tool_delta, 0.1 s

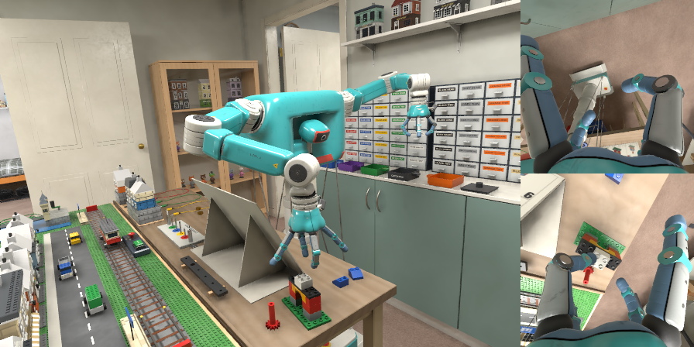R 89 369 698, 3 100 -3, 19 -4 -98, 44, tips 0 -28 122, 89 0 114, 0 29 123, -89 0 115. L 648 185 1341, 2 100 0, 92 -2 -40, 54, tips 0 33 114, 96 0 108, 0 -34 114, -96 0 109. Base. Camera 1269, -2 22 98, 100 8 0

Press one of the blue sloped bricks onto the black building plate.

R535503481501502525502t500499501i506500495m500500500r496500497 L500500500500500500501t500500500i500500500m500500500r500500501 B500500500
